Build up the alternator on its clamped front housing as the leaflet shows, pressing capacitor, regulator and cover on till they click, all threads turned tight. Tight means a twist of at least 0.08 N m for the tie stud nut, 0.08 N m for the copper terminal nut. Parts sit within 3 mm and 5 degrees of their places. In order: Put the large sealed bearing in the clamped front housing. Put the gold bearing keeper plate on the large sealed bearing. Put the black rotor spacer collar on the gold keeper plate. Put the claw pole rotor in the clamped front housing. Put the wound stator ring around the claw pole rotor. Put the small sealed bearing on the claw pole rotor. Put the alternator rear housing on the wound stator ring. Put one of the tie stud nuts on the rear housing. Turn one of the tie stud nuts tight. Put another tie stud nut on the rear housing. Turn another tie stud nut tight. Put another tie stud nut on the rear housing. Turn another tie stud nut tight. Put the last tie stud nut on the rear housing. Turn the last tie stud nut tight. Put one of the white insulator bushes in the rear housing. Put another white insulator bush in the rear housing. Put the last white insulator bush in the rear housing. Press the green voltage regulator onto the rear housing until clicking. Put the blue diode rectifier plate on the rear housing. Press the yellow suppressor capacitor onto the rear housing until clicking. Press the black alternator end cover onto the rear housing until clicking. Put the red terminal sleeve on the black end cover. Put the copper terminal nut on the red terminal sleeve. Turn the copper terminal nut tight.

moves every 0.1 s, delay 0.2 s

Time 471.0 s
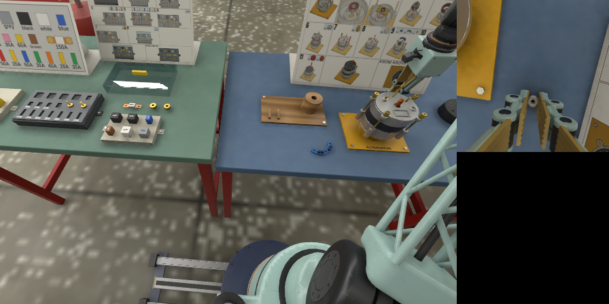C558 R668654411500600500506500600014e621486342

R500495500
R500487500
R499475499
R499464499
R497452498
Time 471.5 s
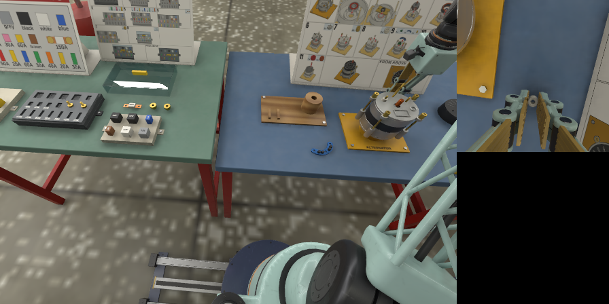C558 R668649411501600500506500600014e619483339

R495443496
R492440492
R488441488
R483444483
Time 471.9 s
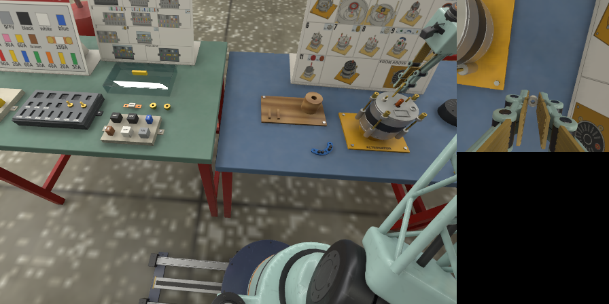C558 R666626409501600501506499600014e612472329

R478448479
R472456473498501501500
R467465468
R466478467
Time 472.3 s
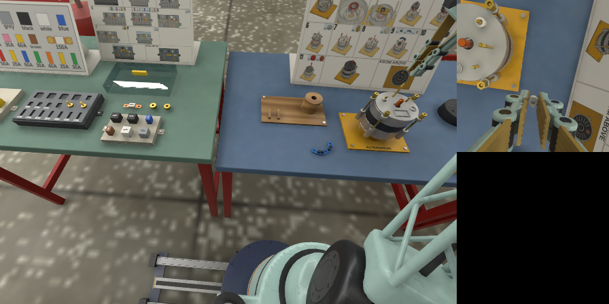C558 R657605400502600501506498600014e601458315

R467489468
R472499473498501502500
R478505479
R488509488
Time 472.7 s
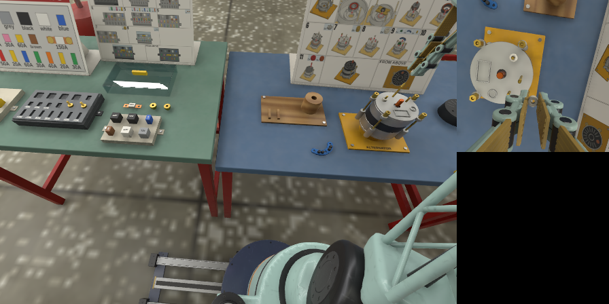C558 R644598388502600501507498600014e590450302

R496509495
R500506499
hold
hold
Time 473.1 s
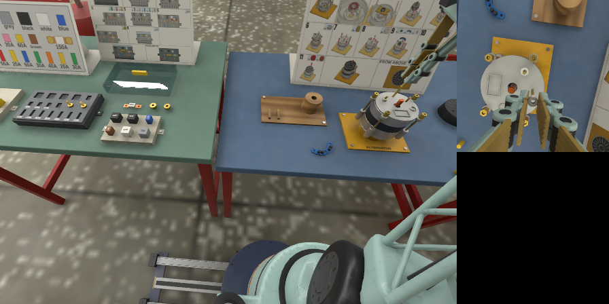C558 R641602384500600500508500600014e590449302

hold
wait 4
R500502500
R500504501
R500505501
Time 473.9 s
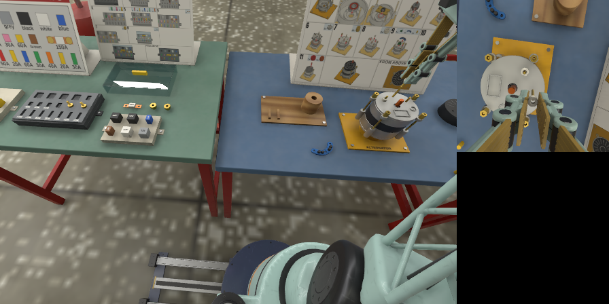C558 R641602384500600500508500600014e590449302

R500505500
R500505499
R500506500
R500506500
